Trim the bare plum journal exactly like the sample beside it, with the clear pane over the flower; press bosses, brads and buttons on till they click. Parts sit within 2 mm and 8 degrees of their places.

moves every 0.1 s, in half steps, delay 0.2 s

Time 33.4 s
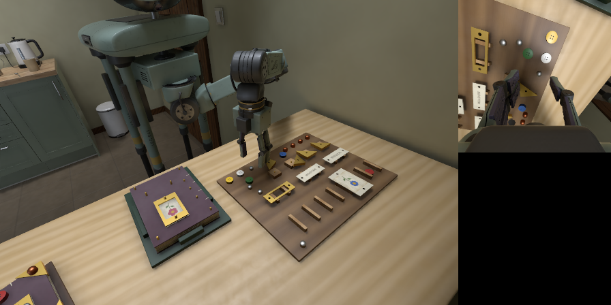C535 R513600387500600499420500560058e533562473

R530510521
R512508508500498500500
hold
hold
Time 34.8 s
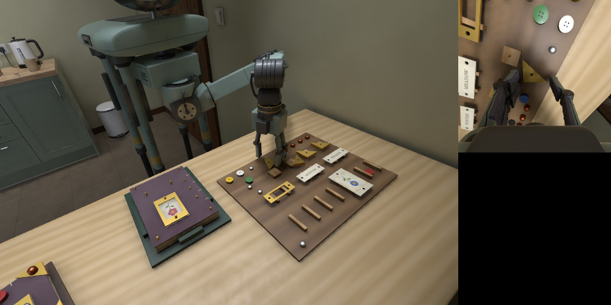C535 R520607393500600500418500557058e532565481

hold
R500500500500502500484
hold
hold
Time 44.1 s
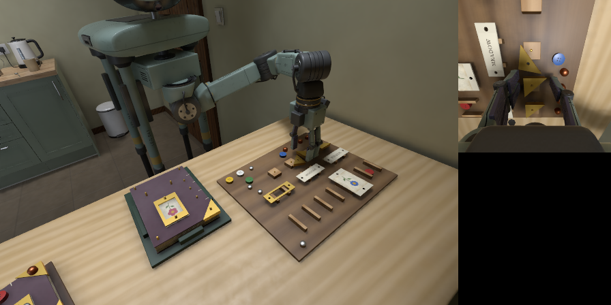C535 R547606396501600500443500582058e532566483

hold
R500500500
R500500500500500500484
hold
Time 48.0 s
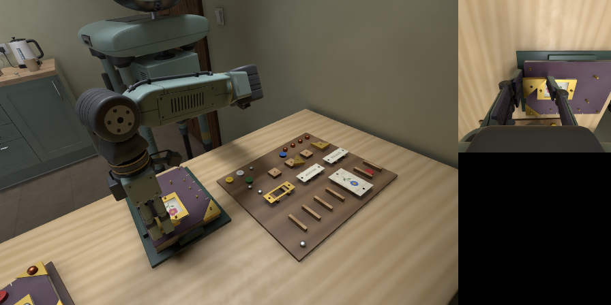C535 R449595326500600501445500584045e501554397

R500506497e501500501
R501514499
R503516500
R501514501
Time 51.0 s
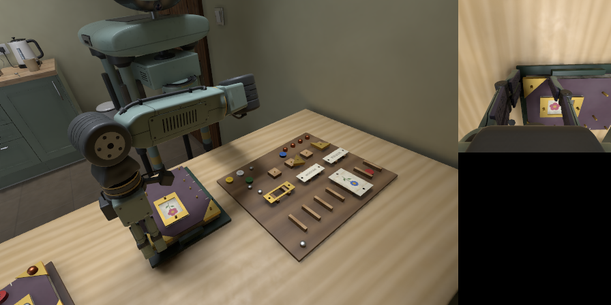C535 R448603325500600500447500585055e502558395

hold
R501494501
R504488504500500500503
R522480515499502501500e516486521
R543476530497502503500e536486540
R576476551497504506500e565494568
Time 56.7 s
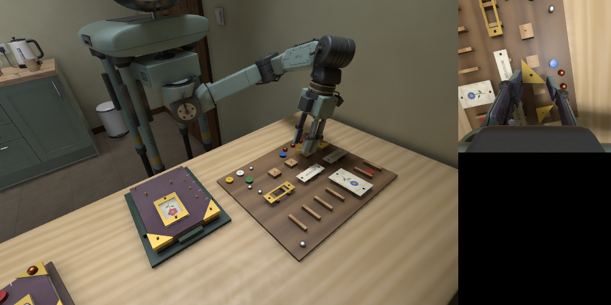C535 R545596393477597491461500592045e533566479

R456500497503478503500
R419500492506458503500e485474527
R384498488509438503500e477456533
R361498489511428503500e470440529
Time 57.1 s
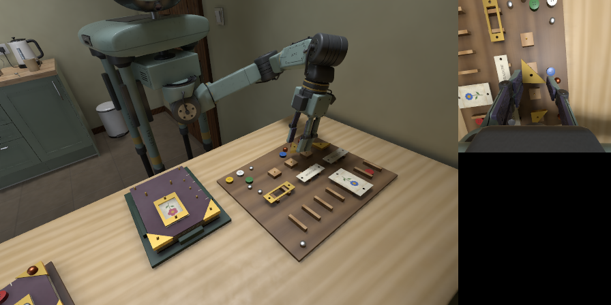C535 R536596392478597489446497584045e531564482

R358500489513426504500e473446513
R357500488511424503500e480456495
R354500488513422501500e489464473
R353500489514424500500e502474446
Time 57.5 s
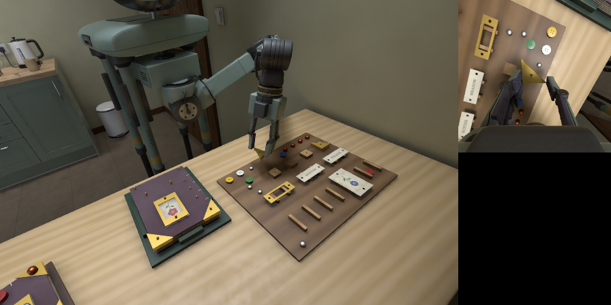C535 R502596389486598487407491537045e526552485

R357500488516426498500e514486413
R355500486514424497500e510484385
R354500488515424495500e497474364
R371500490515434495500e486476362
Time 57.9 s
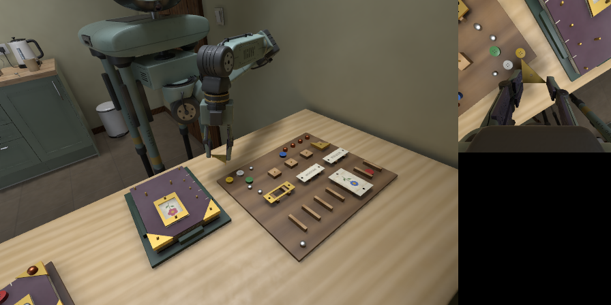C535 R476596386494599491401492488045e526546469

R397500492513446495500e480488373
R428500495508462497500e482498406
R455498495504478498500e486500442
R477500498503490500500e495508468
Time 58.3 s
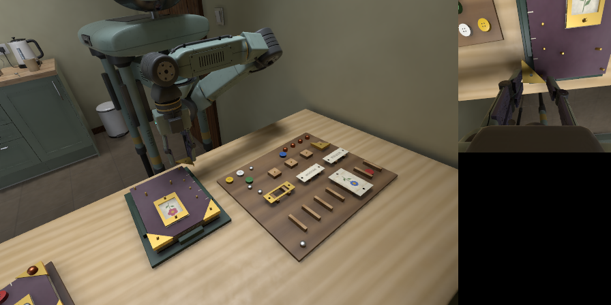C535 R453596385500600499414499450045e523542443

R493502499e504516479
R500508500e510524484
R500514500e511526483
R500514500e510526484
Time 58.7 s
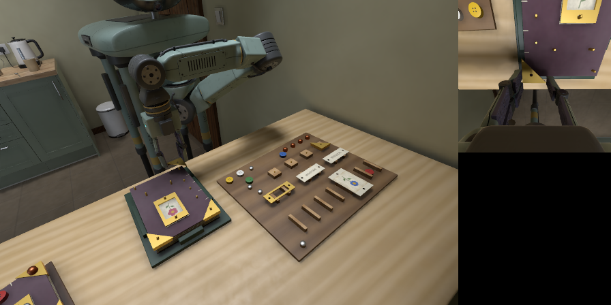C535 R450597385500600500416500446045e523545438

R500510500e508524486
R500508500e505516489
Re503506494
R500500500
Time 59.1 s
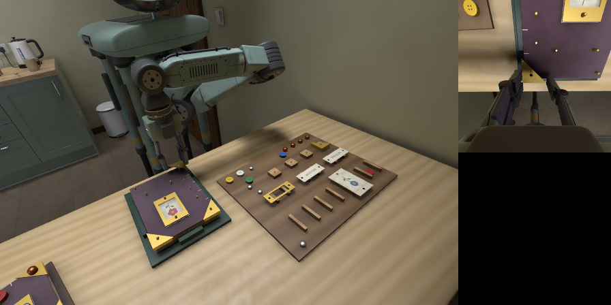C535 R450599385500600500416500446045e524550435

hold
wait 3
R500502500500498500500e503510494
R499506501500496500500e504518487
R499508501e505522486
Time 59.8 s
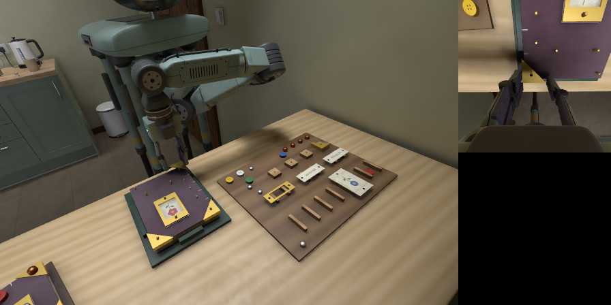C535 R450599385500600500416500445045e525551434

R499508501500498500500e504520487
R499508501e503514491
R499506501e501506496
R500506500
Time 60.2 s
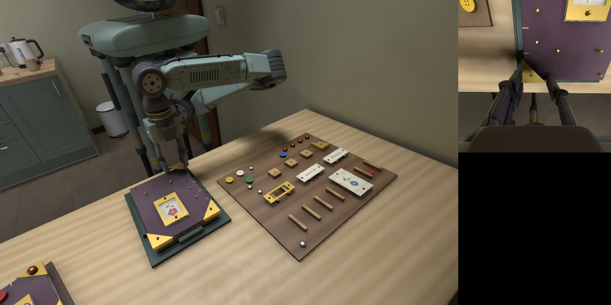C535 R450601385500600500417500444045e526555432

R500506500
hold
hold
hold
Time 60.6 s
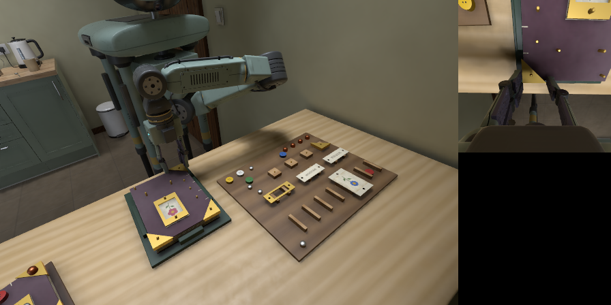C535 R450602385500600500417500444045e526555431

R500502500
R500504500500500500510
R500504500
hold
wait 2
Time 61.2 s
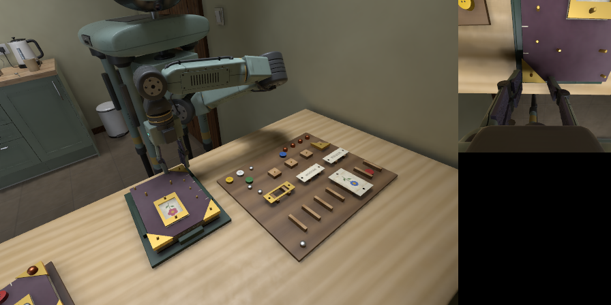C535 R450603385500600500417500444055e526556431

hold
R500496500
R506488500
R527480504500500500503
R553478509500500500503
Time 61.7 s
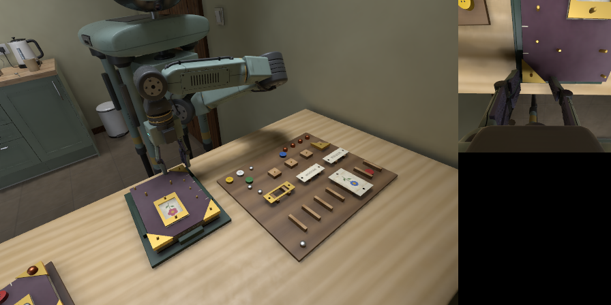C535 R450602385500600500417500444055e526556432

R588482515
R619486520e534526607
R638492524e523512632
R642496525e509500636
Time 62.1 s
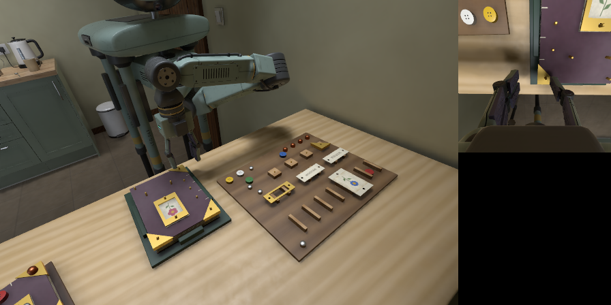C535 R468598388499600500417499444058e532561447

R646500526501498499500e494490630
R643500526e487490609
R645500525e482490591
R643500524e487504568
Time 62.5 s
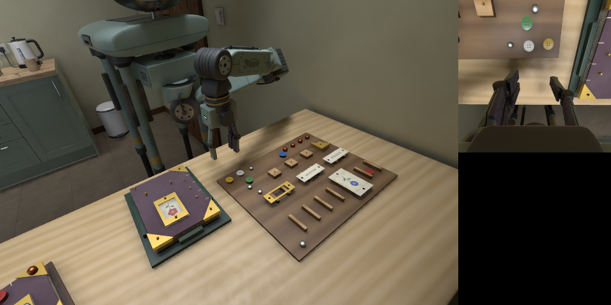C535 R495597393499600500418499443058e532561474

R643502524e487500554
R645504525e485492541
R646506524500498497500e492500526
R643508524e503514508
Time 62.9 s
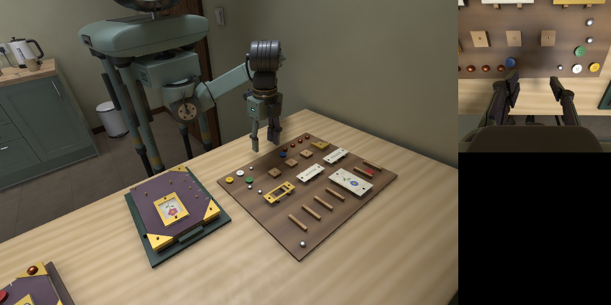C535 R526597398499600500418499443058e529561486

R636512522e507518498
R618514519e508516491
R591514515e507512490
R564512508e504508493
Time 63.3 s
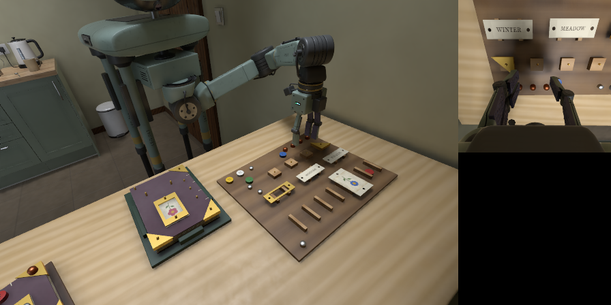C535 R555599404499600500418499443058e530564486

R534508502
R516504498
R504502498
hold
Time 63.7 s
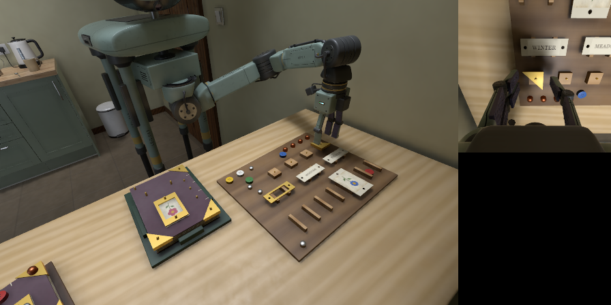C535 R566601406499600500418500443058e531565485

hold
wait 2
R500506500e496496507
R501514501e495492509
R500520503e495492509
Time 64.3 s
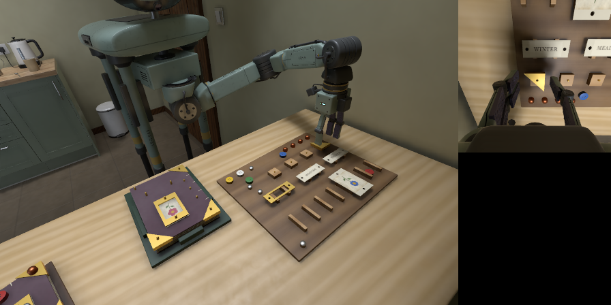C535 R567602406500600500418500443058e531565485

R499522501e495494509
R500518500e497498506
R500512500
hold
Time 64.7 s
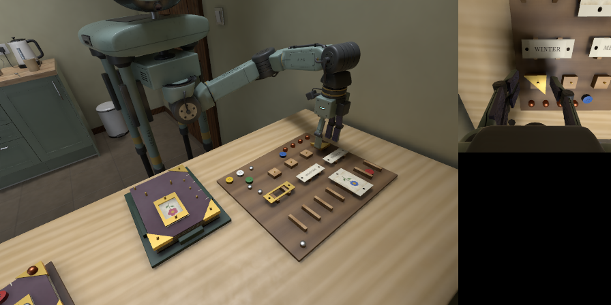C535 R567606406500600500418500443058e530564486

hold
R500500500500500500483
hold
hold
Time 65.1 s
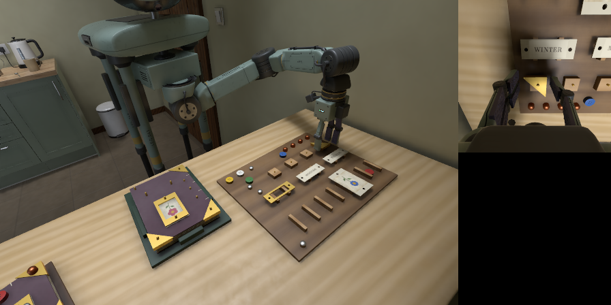C535 R567607406500600500418500443058e530564486

hold
hold
hold
hold
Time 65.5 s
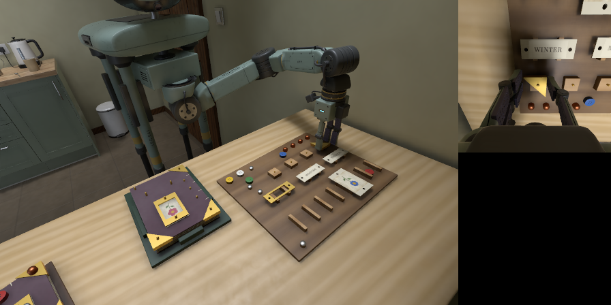C535 R567607406500600500418500443045e530564486

hold
R500490500
R500480500
R500466500
R500460500
